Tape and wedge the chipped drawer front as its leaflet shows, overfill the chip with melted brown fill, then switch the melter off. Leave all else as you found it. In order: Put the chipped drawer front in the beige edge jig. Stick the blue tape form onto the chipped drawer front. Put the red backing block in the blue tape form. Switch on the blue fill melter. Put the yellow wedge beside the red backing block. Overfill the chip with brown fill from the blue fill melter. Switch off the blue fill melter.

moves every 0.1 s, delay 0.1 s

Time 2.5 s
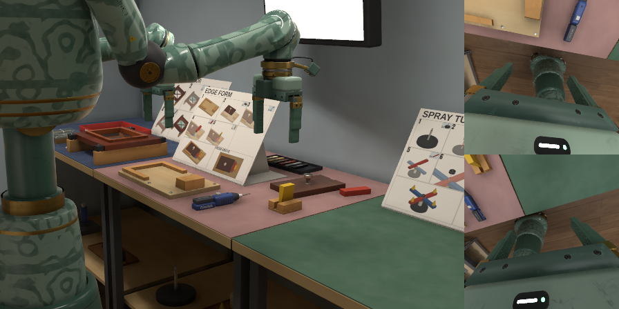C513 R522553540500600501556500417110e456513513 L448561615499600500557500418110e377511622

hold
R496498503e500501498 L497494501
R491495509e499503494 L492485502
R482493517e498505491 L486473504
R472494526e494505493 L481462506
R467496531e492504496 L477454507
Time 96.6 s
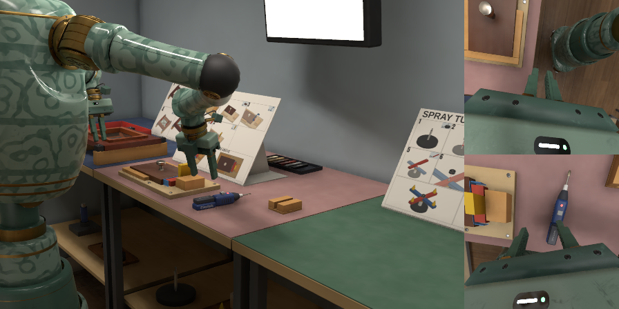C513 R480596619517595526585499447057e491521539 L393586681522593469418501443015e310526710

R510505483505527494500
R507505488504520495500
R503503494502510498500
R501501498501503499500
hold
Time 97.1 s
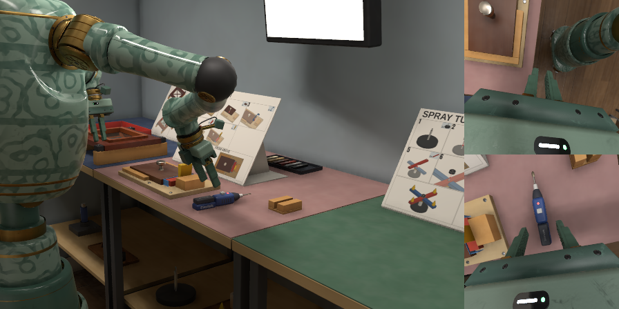C513 R485599611535591524556500417057e489522535 L393586681522593469418501443015e310526710

hold
hold
R503508502499501501500
R508516505499502501500
R509520506
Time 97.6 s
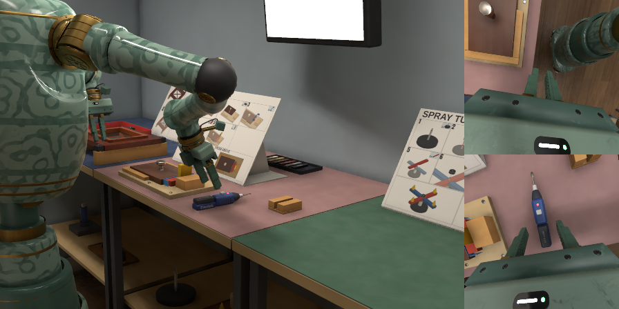C513 R486600612535591523555500417057e489523535 L393586681522593469418501443015e310526710

R509519506500501500500
R508518505e502505510
R506516504e502504509
R506514504e500506507
R505513502
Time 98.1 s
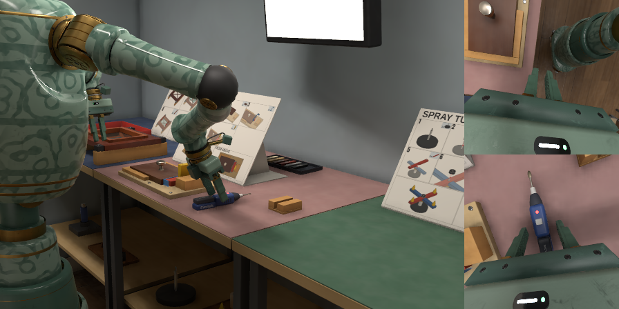C513 R490611615535591522554500416057e490527541 L393586681522593469418501443015e310526710

R503508501
hold
hold
hold
R500499500500500500460
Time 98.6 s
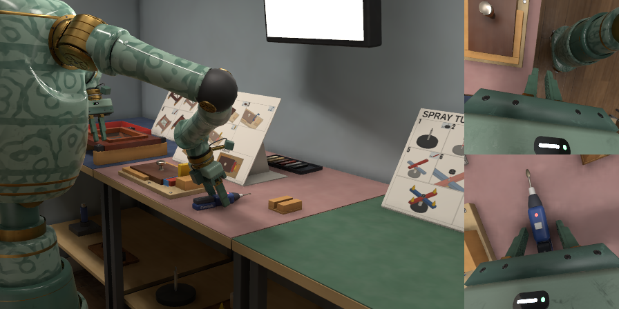C513 R491614616535591522554500416057e490529542 L393586681522593469418501443015e310526710

R501499501500500500460
R501499501500500500461
hold
hold
hold
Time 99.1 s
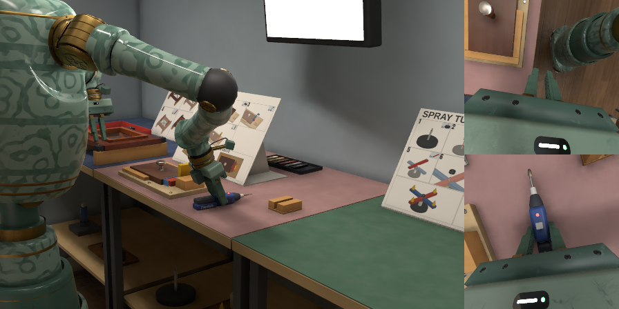C513 R492614616535591522554500416029e490529542 L393586681522593469418501443015e310526710

hold
R500490500
R500481500
R500474500500499500500
R499470500500497500500
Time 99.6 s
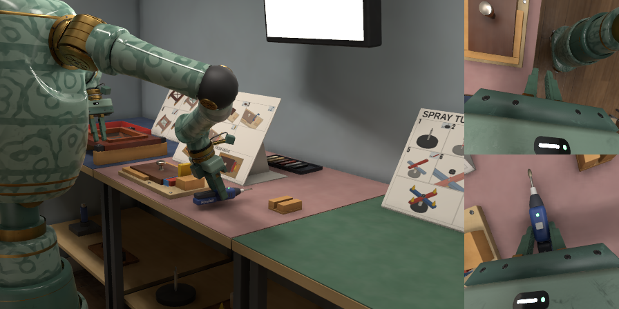C513 R492609616535591523554500416029e490527541 L393586681522593469418501443015e310526710

R497463499498489502500
R496458498497481505500
R494454496496475506500
R493452494495472506500
R492453493494472505500
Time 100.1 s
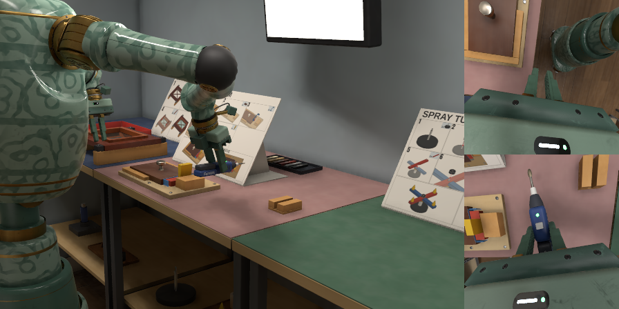C513 R490588614523594526576500436029e489517532 L393586681522593469418501443015e310526710

R492456493494473504500
R493465494495478503500
R494475497496484503500
R497487499497492502500
R499495500
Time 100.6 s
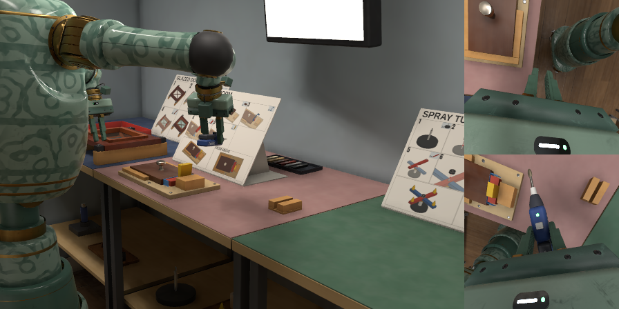C513 R486570611507597524595500469029e487509526 L393586681522593469418501443015e310526710

hold
hold
B500499502
B501494510
B502487522
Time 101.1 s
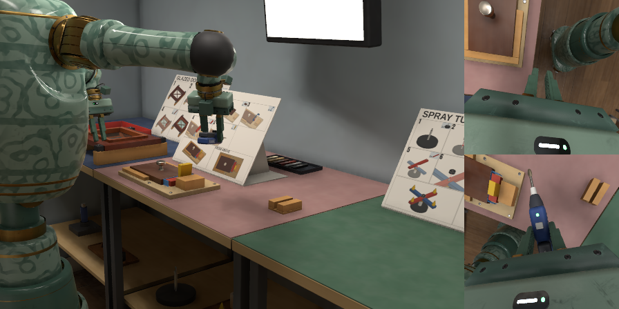C513 R486569612507597523595500470029e488509527 L392586681522593469418501443015e310526710

B503480534
B505474544
B506469554
B507464563
B508459570
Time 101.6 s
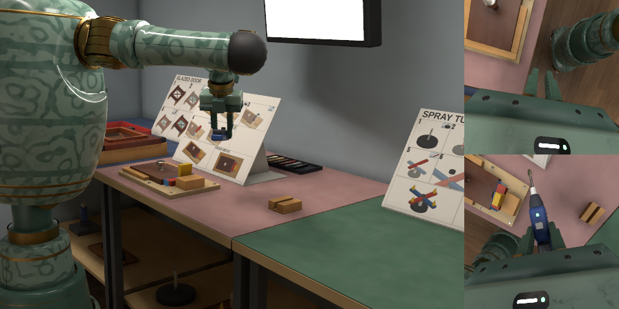C513 R493569625503597524599500485029e505509539 L390586679527593473427501431015e305526697

B509456575
B510454579
B510453581
B510452581
B510454579
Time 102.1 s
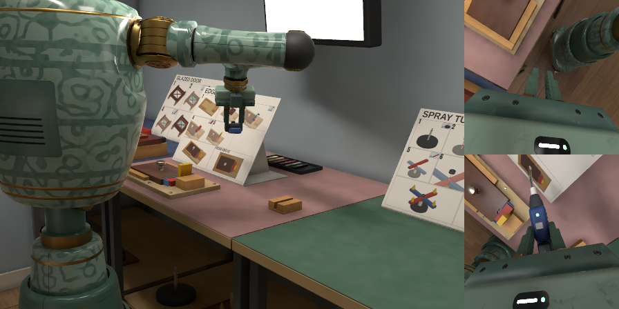C513 R500570652496597524599500513029e534509571 L385586675533593482450501414015e299526669

B510456576
B508459570
B507463564
B506468555
B505473545
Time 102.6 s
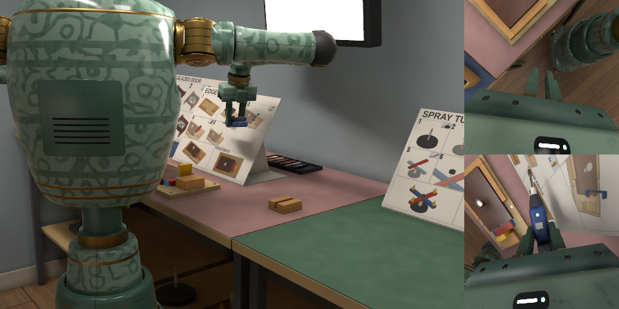C513 R500570675491597522593501536029e554509609 L383586670536593490471501404015e301526641

B504480534
B502487523
B501494511
hold
hold
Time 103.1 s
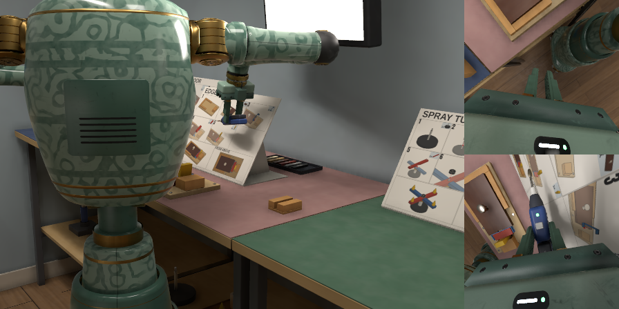C513 R497569685488597521589501547029e558509626 L382586668537593494482501402015e304526630

hold
hold
hold
hold
R507495490
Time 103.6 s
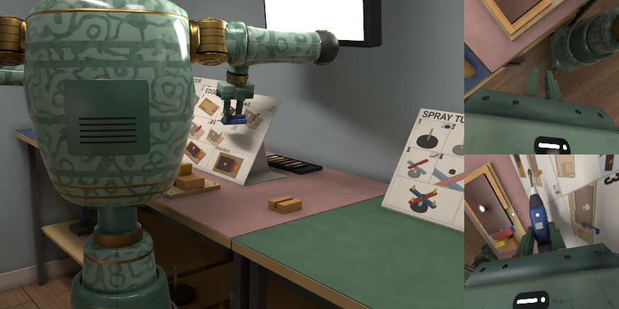C513 R497569685488597521589500546029e558509626 L382586668537593494482501402015e304526630

R514491479499499500500
R521488469498498499500
R525487464498498499500
R528486462498498499500
R530486461498498499500
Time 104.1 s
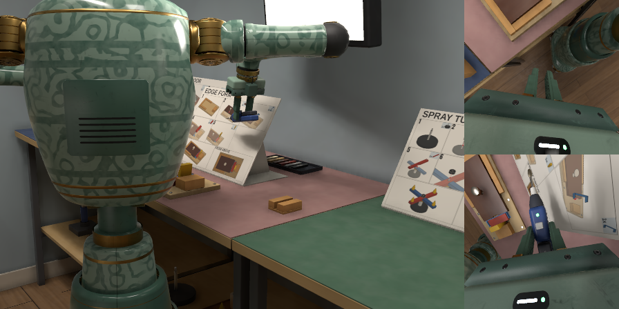C513 R507565672489598519587500548029e562504612 L382586668537593494482501402015e303526630

R532487461497498499500e497485441
R534488463497498499500
R536490465498498499500
R537492467498498499500
R538494470498498499500e483496455
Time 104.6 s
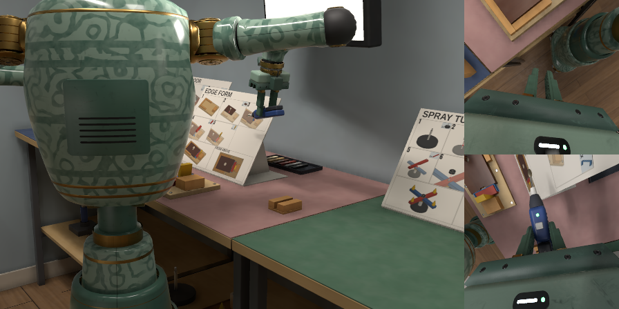C513 R523559655490598516586500551029e559496581 L382586668537593494482501402015e303526630

R540496474498498499500e484501463
R544500479498498499500e487503473
R547505486498498498500e493503485
R548512497e501507500
R546518508498499498500e508509512
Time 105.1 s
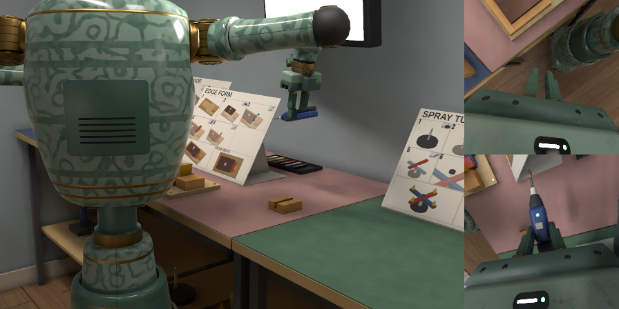C513 R544559643491599513584501555029e552496564 L382586668537593494482501402015e303526630

R540523520498498498500e514512526
R533525530498498498500
R501500501500500500500 B500500500
hold
hold
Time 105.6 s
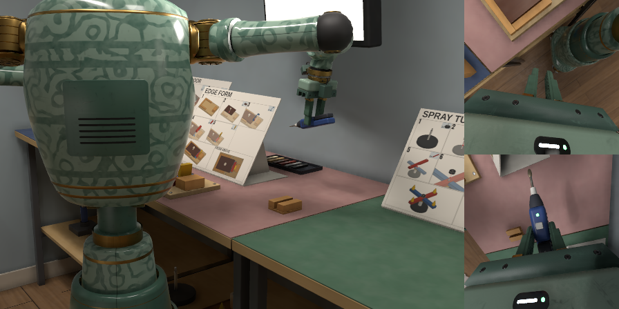C513 R557564646492599511582501557029e555499568 L382586668537593494482501402015e303526630

R502500500
hold
L501500500
R502503500e499486504 L501503500e500505500
R502510500e496470510 L501511500e500515500
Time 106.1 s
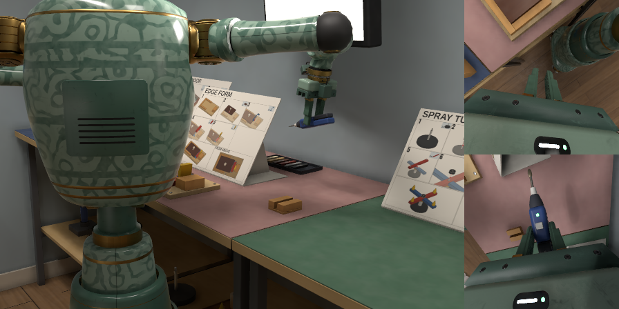C513 R557564646492599511582501557029e555499568 L382586668537593494482501402015e303526630

R502519500e494467517 L501519500e499525501
R501525501500500500500e492476520 L501525500e499530501
R501526501e492486520 L500527500e499530502
R500523500e492494517 L500525500e498528502
R500519499e492499513 L500520500e498525503
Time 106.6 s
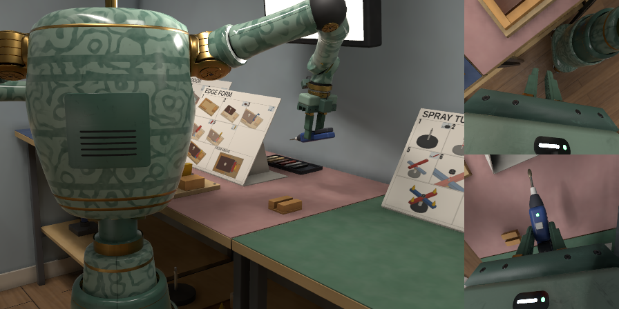C513 R557576646491599510583501556029e552486577 L382598668537593494482501402015e303538631

R500518499e491501512 L500518499e498524503
R500513499e489502509 L500513500e496522503
R500506499e492499507 L500506500
Re496497503
hold
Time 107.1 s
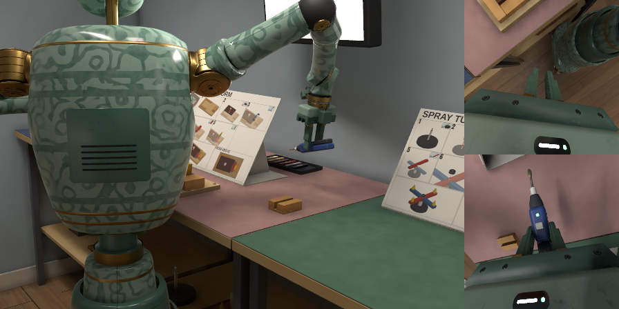C513 R557583646491599510583501556029e547487582 L382605668537593494482501402015e302549632

hold
hold
B499500500
B492497500
B479493500
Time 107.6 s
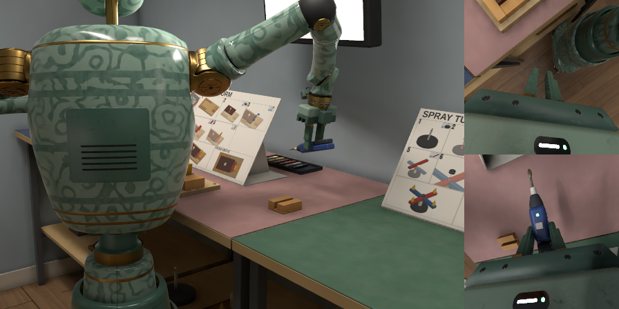C513 R557583646491599511583501556029e547486583 L382605668537593494482501402015e302549632

B467489499
R502499496501500500500 B461488499
B463488499
B470490499
B483494499
